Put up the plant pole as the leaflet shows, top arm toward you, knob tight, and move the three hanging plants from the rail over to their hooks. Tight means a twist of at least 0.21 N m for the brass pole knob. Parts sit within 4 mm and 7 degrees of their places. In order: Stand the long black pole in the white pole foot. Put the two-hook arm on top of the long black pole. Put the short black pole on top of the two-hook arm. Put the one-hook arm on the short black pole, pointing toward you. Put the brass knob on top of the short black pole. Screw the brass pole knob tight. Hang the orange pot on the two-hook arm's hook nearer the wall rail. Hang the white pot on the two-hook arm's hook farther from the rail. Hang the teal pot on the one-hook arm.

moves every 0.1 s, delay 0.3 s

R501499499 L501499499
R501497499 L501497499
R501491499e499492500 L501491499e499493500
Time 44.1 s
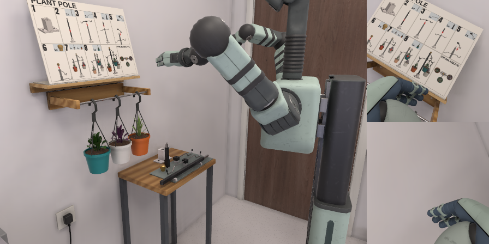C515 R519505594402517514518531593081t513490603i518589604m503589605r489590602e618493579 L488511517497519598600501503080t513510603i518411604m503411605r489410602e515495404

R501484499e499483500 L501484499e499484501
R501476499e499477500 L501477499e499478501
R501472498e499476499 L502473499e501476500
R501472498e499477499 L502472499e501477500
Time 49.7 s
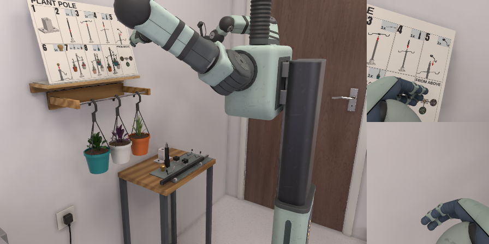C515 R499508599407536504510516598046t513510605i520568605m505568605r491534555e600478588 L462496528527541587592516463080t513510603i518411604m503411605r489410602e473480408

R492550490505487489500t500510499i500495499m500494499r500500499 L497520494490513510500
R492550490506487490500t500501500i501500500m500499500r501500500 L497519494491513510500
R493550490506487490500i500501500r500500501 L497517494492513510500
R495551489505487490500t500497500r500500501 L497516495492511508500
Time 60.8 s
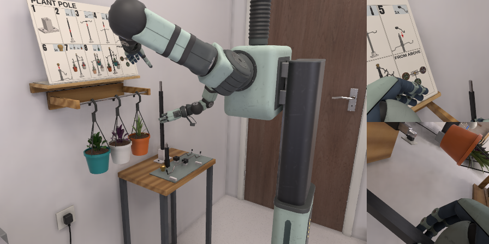C515 R470594607423531556441500419011t513526604i520549605m505549605r492536547e547520590 L459514523539572558564524427080t513510603i518411604m503411605r489410602e471485407

R501504499
R502505499
R502505499
R501504499
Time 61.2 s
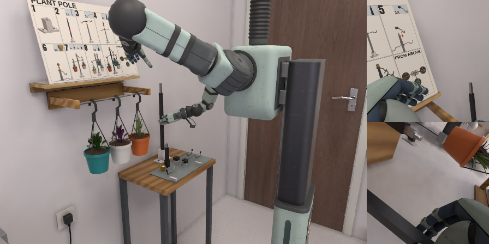C515 R470597607423531556441500419011t513526604i520549605m505549605r492536547e547522590 L459514523539572558564524427080t513510603i518411604m503411605r489410602e471485407

R501504499
R501505499
R501504499
R501503499
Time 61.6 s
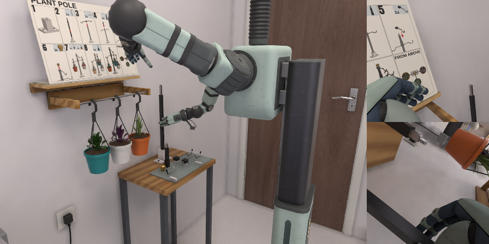C515 R470599607423531556441500419011t513526604i520549605m505549605r492536547e547525589 L459514523539572558564524427080t513510603i518411604m503411605r489410602e471485407

R501503500
R501502499
R501502499
Rm500492497
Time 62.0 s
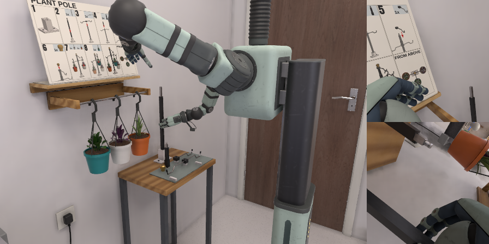C515 R470601607423531557441500419011t513526604i520549605m505549605r492536547e547527589 L459514523539572558564524427080t513510603i518411604m503411605r489410602e471485407

R502502500
R501499500
hold
hold
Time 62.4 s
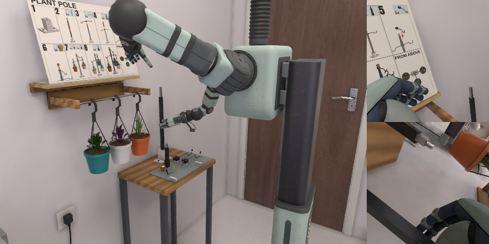C515 R470602607423530557441500419011t512526604i520549605m505549606r492536547e547528589 L459513523539572558564524427080t513510603i518411604m503411605r489410602e471485407

hold
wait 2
R502499499t501510497i499495498m500496498
Rt499500500i500499500m500499500
R502499499t500499500i500501500m500501500
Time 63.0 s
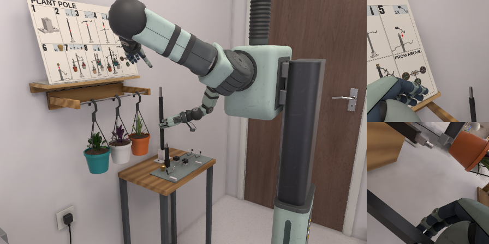C515 R470602607423531556441500419011t513526604i520549605m505549606r492536547e547527589 L459514523539572558564524427080t513510603i518411604m503411605r489410602e471485407

hold
R502499499t500500499i500501500m500501500
R503498499t500499500i500501500m500502500
R506495498498500497500t500496500i500506500m500506500
R510492496496500494500t500492500i500509499m500510499r500499504
